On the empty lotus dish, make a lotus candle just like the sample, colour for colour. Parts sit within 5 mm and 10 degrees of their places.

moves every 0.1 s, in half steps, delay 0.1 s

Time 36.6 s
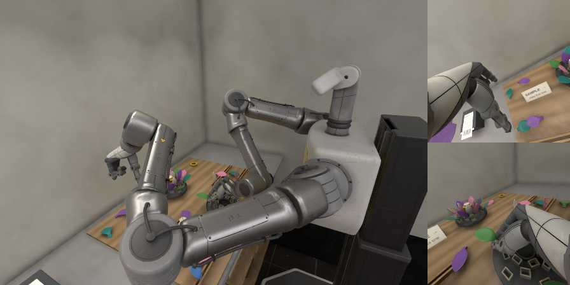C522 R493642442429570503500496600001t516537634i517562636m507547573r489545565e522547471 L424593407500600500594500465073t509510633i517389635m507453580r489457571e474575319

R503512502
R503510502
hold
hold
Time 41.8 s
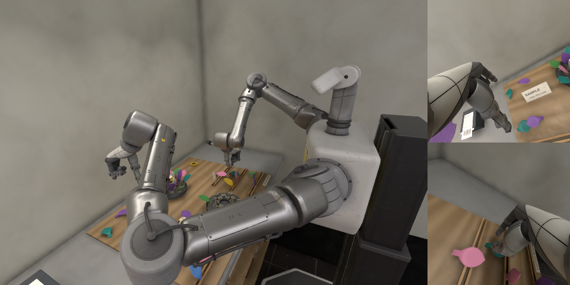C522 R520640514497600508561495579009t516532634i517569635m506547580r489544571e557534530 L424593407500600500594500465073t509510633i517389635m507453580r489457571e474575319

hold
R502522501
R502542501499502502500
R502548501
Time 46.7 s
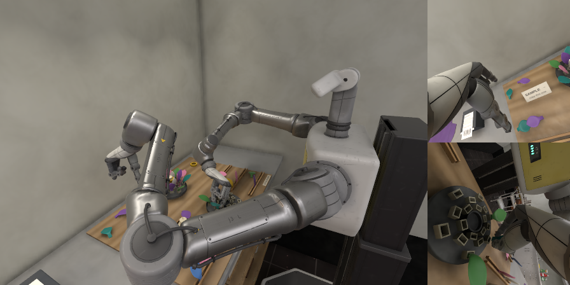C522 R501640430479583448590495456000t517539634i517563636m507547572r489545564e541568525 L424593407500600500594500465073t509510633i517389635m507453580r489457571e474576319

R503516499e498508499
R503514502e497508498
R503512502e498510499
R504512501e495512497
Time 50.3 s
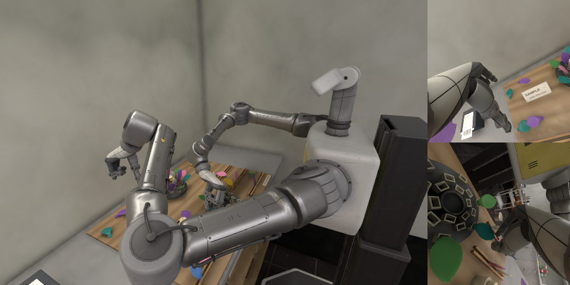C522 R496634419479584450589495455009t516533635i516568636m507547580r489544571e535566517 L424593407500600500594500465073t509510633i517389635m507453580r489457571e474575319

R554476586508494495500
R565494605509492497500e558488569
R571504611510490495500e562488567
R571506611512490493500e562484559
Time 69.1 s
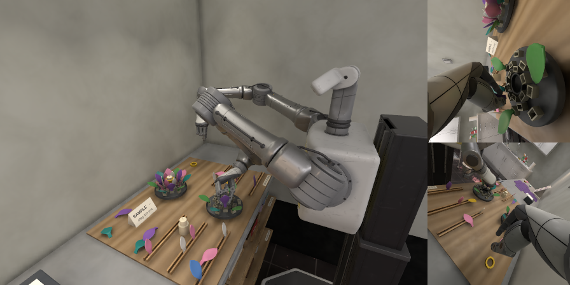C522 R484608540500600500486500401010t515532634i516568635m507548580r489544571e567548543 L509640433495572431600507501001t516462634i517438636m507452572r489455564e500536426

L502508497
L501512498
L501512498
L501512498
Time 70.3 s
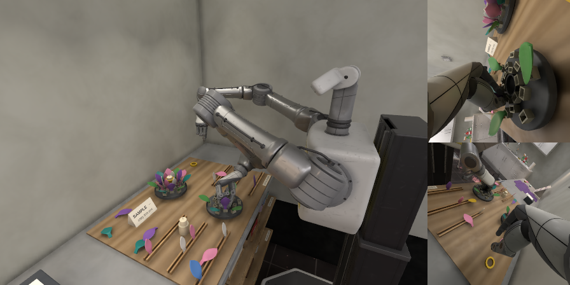C522 R484608540500600500486500401010t515532634i516568635m507548580r489544571e567548543 L509644433494574433600509501001t516462634i517438635m507452572r489455564e500539427

hold
L499500497499500502500t501494499i500504499
L499502497497500501500t501498500i500502500
Lt500500499i501500500
L501502496502500501500t500501500i500499500
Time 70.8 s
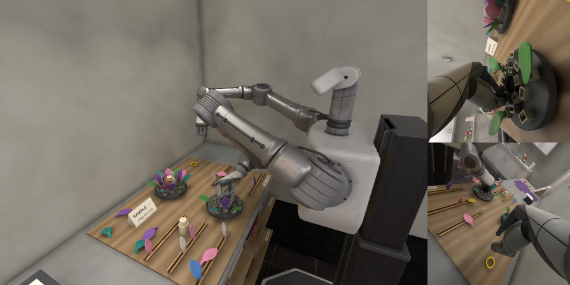C522 R484608540500600500486500401010t515532634i516568635m507548580r489544571e567548543 L509644433494573432600509501002t516463635i517438636m507452572r489455564e500539427

hold
Lt500501500i500499500
Lt500501500i500498500
L499496497
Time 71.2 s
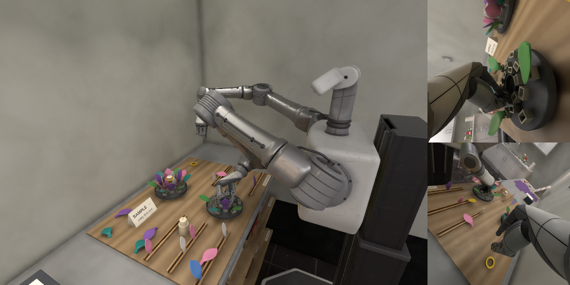C522 R484608540500600500486500401010t515532634i516568635m507548580r489544571e567548543 L509644433494574433600509501004t516465635i518437635m507452572r489455564e500539427

L499474504i499498500
L500450507
L503436485m500500502r500501502
L503438454m500502504r500501505
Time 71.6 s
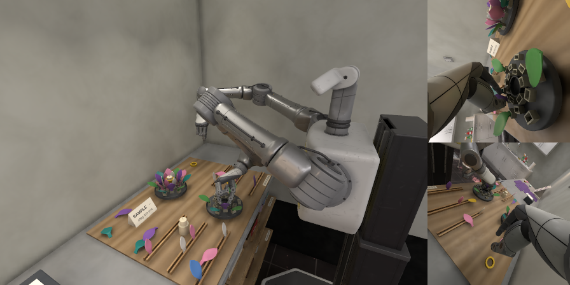C522 R484608540500600500486500401010t515532634i516568635m507548580r489544571e567548543 L509638434494574433600509501006t516465635i517435635m507452572r489455564e501532424

L502454435m500502504r500501505
L503474430m500501504r500500504
L502502446r500500503
L503522471m500500502
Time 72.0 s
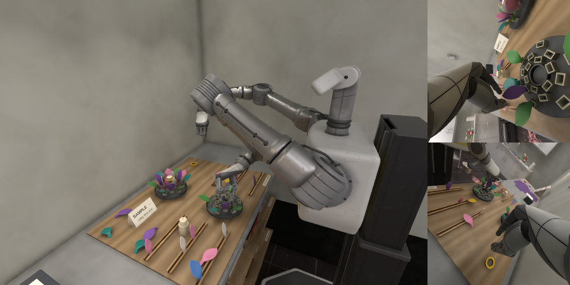C522 R484607540500600500486500401010t515532634i516568635m507548580r489544571e567548543 L509630422493574433600509500005t516465635i517434636m507454577r489456570e498525417

L501522506m500499502
L500508529
L501500524m499499502
hold
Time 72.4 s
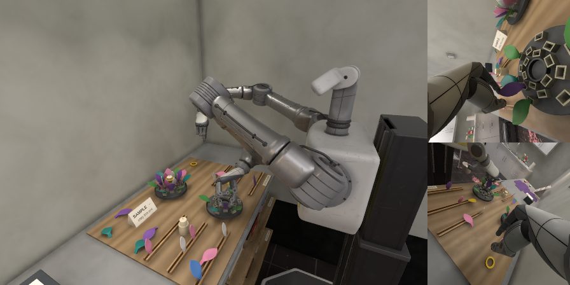C522 R484608540500600500486500401010t515532634i516568635m507548580r489544571e567548543 L509633424494574433600509501005t516465635i517434636m507453579r489456571e499528420

hold
hold
hold
L501498498
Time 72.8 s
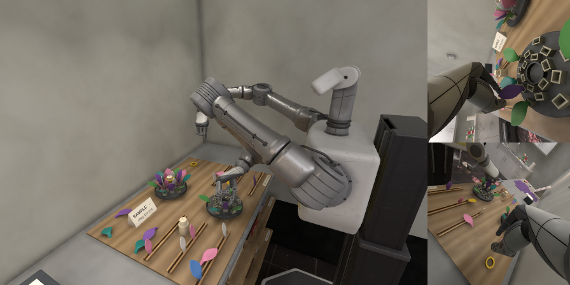C522 R484608540500600500486500401010t515532634i516568635m507548580r489544571e567548543 L509633424494574433600509501006t516465635i517434636m506453580r489456571e499528420

L500492493t500502500i500497500
L502482482
L484472477503496499500t500502500
L453464481507490500500
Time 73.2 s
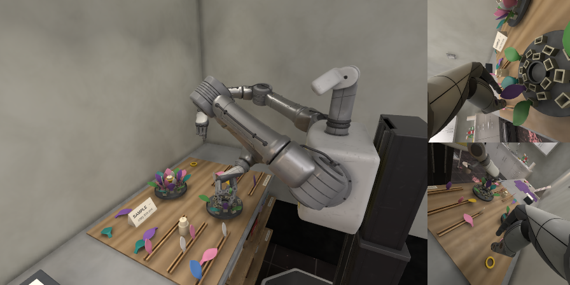C522 R484608540500600500486500401010t515532634i516568635m507548580r489544571e567548543 L509631422494574433600509501008t516467635i517432635m506453580r489456571e498525417

L420470483510484499500
L392488482513480499500
L376504481514476500500
L371512478515476503500
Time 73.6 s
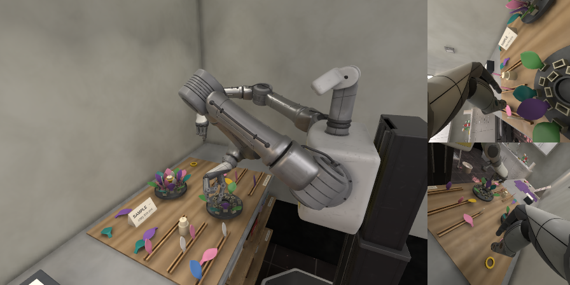C522 R484608540500600500486500401010t515532634i516568635m507548580r489544571e567548543 L491627419503579438599507514009t515468635i517432635m506453580r489456571e488522398

L371512478516476505500
L371512478517478507500
L373512479517478507500
L371512478517478507500
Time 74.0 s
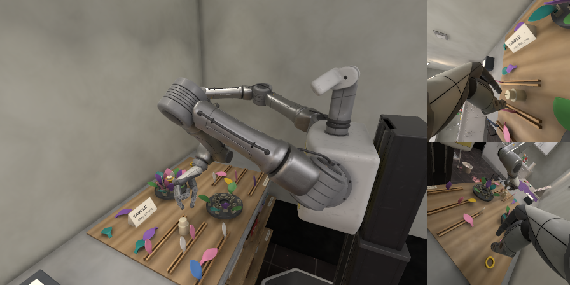C522 R484608540500600500486500401010t515532634i516568635m507548580r489544571e567548544 L465630416511585449595507532009t516468635i517432635m506453580r489456571e479527383

L371510478516476508500
L373512479516476508500
L373512479515476510500e479540481
L373512479515478510500e480544494
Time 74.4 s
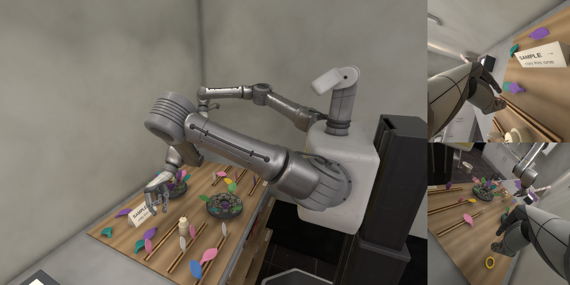C522 R484608540500600500486500401010t515532634i516568635m507548580r489544571e567548544 L439633412516590461587506549009t515468635i517432635m506453580r489456571e474534375

L374512480515478510500e480550501
L374514480514476512500
L379514480514478512500
L388516482512480510500
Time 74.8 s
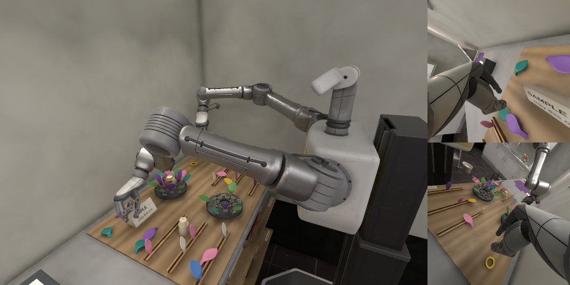C522 R484608540500600500486500401010t515532634i516568635m507548580r489544571e567547544 L412636408517595472577505564009t515468635i517432635m506453580r489456571e470545375

L412516485510484511500
L445518493506490509500
L475514498503496507500
L493506500502498504500
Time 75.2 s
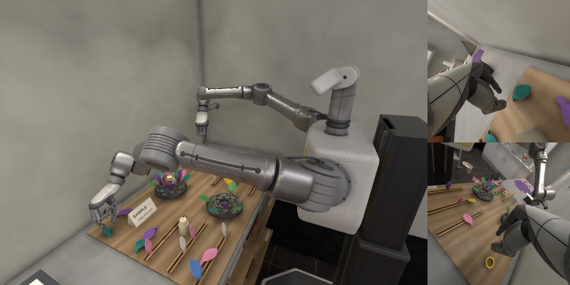C522 R484608540500600500486500401010t515532634i516568635m507548580r489544571e567547544 L396640406516597479570504572009t515468635i517432635m506453580r489456571e468555378

hold
hold
hold
L504520498499502502500
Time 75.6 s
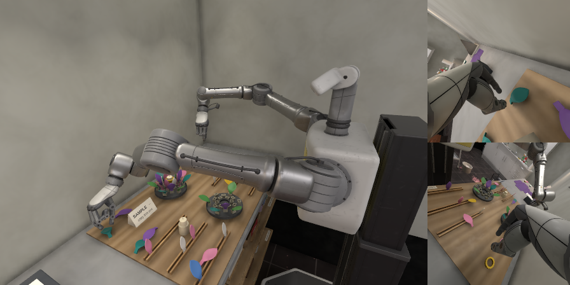C522 R484608540500600500486500401010t515532634i516568635m507548580r489544571e567547544 L395640406514597480569504572009t515468635i517432635m506453580r489456571e468555379

L504540498501504503500e497528512
L504548498e496534517
L504540498
L504528498
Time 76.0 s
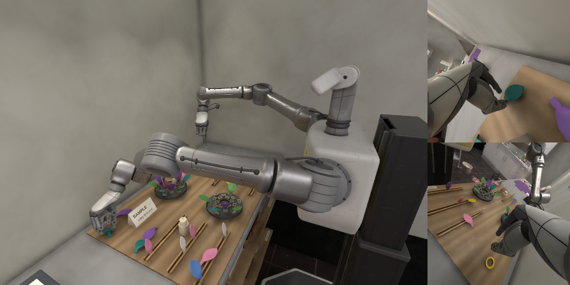C522 R484608540500600500486500401010t515532634i516568635m507548580r489544571e567548544 L396649406513597480571505571009t515468635i517432635m506453580r489456571e468559380

L502516497
hold
L503500499
hold
hold
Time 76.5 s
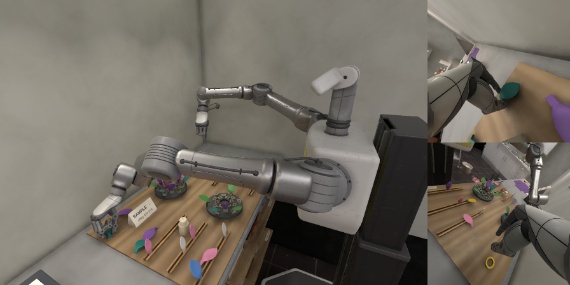C522 R484608540500600500486500401010t515532634i516568635m507548580r489544571e567547544 L396651406513597480570505571009t516467634i517432635m506453580r489456571e468561380

Lt501496500i500503500
Lt501494500i500505500
Lt501494500i500505500
Lt501494500i500505500
Lt501494500i501506500
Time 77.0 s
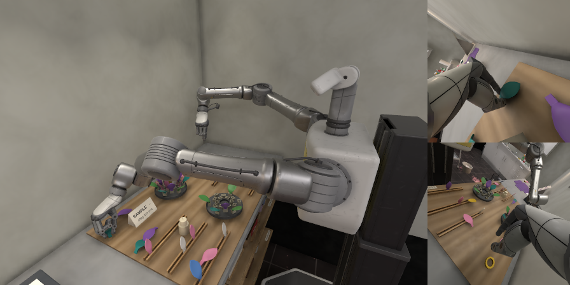C522 R484608540500600500486500401010t515532634i516568635m507548580r489544571e567548544 L396651406513597480571505571002t516463635i517436636m506453580r489456571e468561380

Lt501496499i501504499
L501500496t500494497i501506497m500500497r500500497
hold
Lt501491498i501507498m501500496r500500497
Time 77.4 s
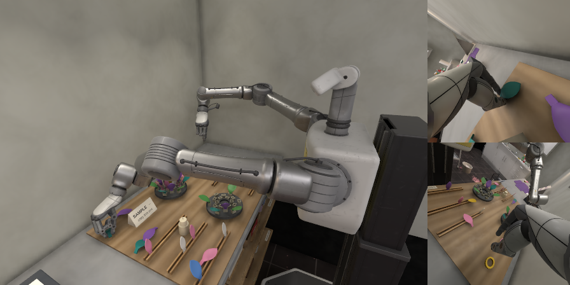C522 R484608540500600500486500401010t515532634i516568635m507548580r489544571e567548544 L396651406513597480571505571001t516462635i517438635m506453579r489456570e468561380

Lt501492499i501506499m500500497r500500497
L504492498t501493499m500500497
L504482498m500500497r500499498
L512462500502506501500m500500498
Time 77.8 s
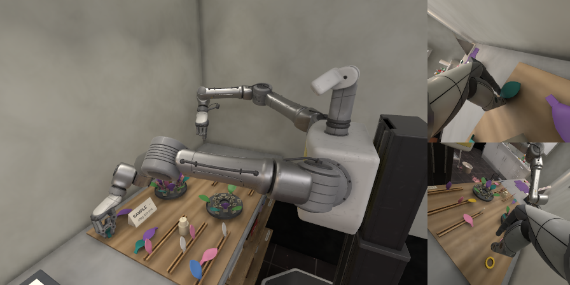C522 R484608540500600500486500401010t515532634i516568635m507548580r489544571e567548544 L396650406513597480571505571000t516462635i517437636m507453575r489456566e468560379

L530444505505514503500e500456457
L556436513508526505500e503436433
L580444517512538508500
L597458523515548510500
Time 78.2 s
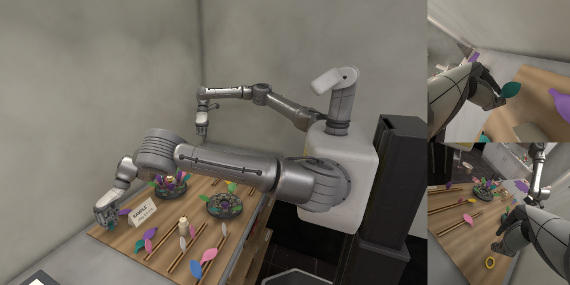C522 R484608540500600500486500401010t515532634i516568635m507548580r489544571e567547544 L403640408507598482579505561000t516462635i517437636m507453573r489455565e469546366

L606474524519552508500
L608484525520552506500t501493498i501507498
L606492524519552503500i501508498r500500499
L605494526521554501500t501492498m500500499e512496427
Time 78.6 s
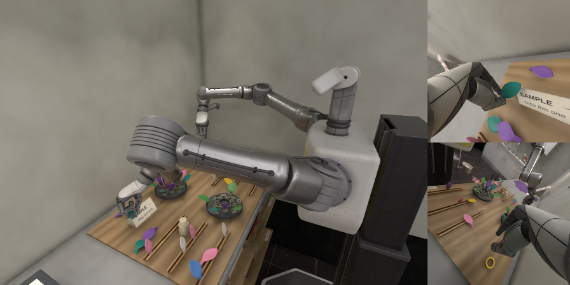C522 R484608540500600500486500401010t515532634i516568635m507548580r489544571e567548543 L424634414495600494596506529000t516461635i517438636m507453573r489455565e472538348

L606496524522554500500t501492498e513504429
L606496524521554497500t501492498m500500499
L604498523520554494500
L601498525522554493500
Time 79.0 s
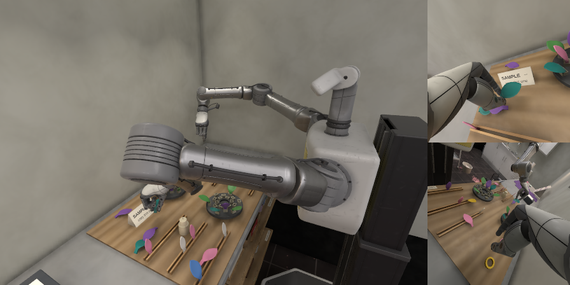C522 R484607540500600500486500401010t515532634i516568635m507548580r489544571e567548543 L445633420495599510599506492000t516461635i517438636m507453572r489455564e475540334

L601502525522554493500e508528443
L601502525521554490500e509528453
L601502525519554489500e507528459
L601502525519554486500e505530467
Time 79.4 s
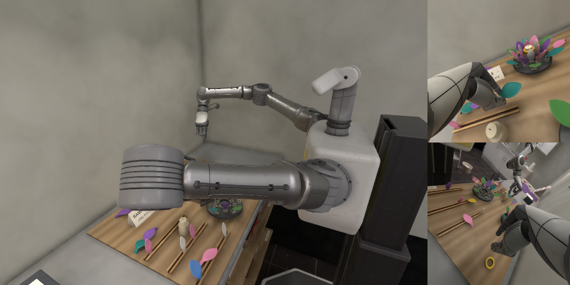C522 R484608540500600500486500401010t515532634i516568635m507548580r489544571e567548543 L466633426506597523590505456000t516461635i517438636m507453572r489455564e477545324

L600502527519554486500e500528481
L598502529517554485500e495524492
L600504530515554484500e490518508
L600504530513554480500e486518522
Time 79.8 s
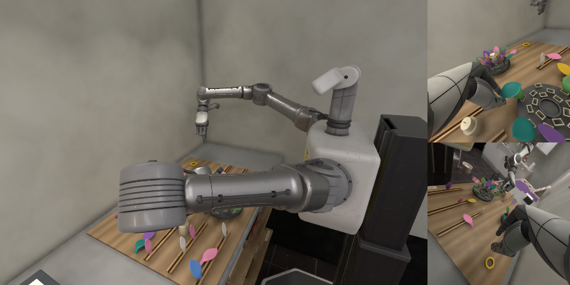C522 R484608540500600500486500401010t515532634i516568635m507548580r489544571e567548543 L487634433524593528568505426000t516461635i517438636m507453572r489455564e476550322

L600504530511556479500
L597504530510556480500
L596506532509554479500
L590510530506548480500
